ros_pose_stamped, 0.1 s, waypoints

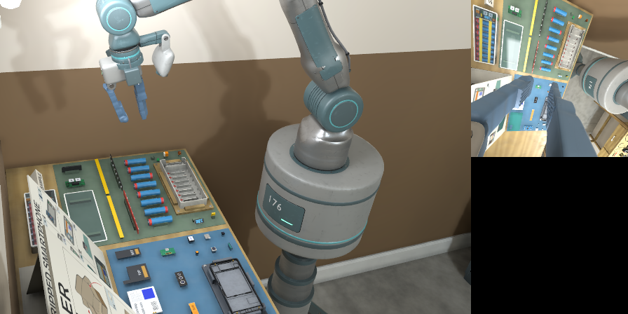R 503 -221 329, -21 9 -97, -90 38 23, 30. Base. Camera 1159 664 958, -63 -55 -55, -71 69 13
pose: {position: {x: 0.5033, y: -0.2207, z: 0.3294}, orientation: {x: 0.547, y: -0.829, z: -0.094, w: 0.064}}
gripper: {position: 0.0297}
base: {forward: 0.0000, left: 0.0000, turn_left: 0.000}

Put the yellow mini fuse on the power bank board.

pose: {position: {x: 0.4989, y: -0.2198, z: 0.3313}, orientation: {x: 0.547, y: -0.829, z: -0.093, w: 0.064}}
base: {forward: -0.0407, left: 0.0061, turn_left: 0.000}
